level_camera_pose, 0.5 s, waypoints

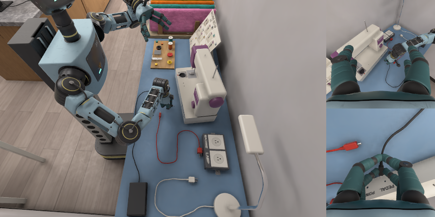R 13 817 551, 17 98 10, 26 -14 95, 0, tips 19 -2 130, 19 7 131, -19 12 131, -19 -10 131. L -34 419 708, 59 50 -63, -74 2 -68, 112, tips 19 66 131, 19 -66 131, -19 -66 131, -19 66 131. Base. Camera 867, -2 84 54, 100 2 0
R503704388517598510526486595000t500500500i500500500m500500500r500500500 L491605427559550437426502432112t500500500i500500500m500500500r500500500 B500500500

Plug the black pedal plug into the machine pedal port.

R509706384498600501489499599000t500534471i500453451m500453454r500547454 L491605427559550437426502433112
